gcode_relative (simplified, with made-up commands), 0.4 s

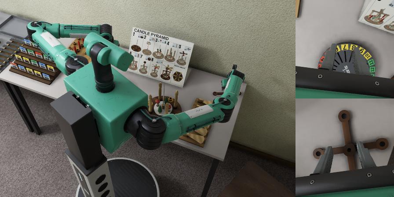R 840 -162 52, 28 29 -92, 73 -68 0, 48. L 427 460 205, 19 10 -98, 51 -86 0, 33. Base. Camera -389 -718 1473, 44 46 -77, 72 -70 -1

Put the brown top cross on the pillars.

T1 G91 G1 X3.0 Y-6.6 Z-21.1 A0.0 B0.0 C-0.5 S47.9
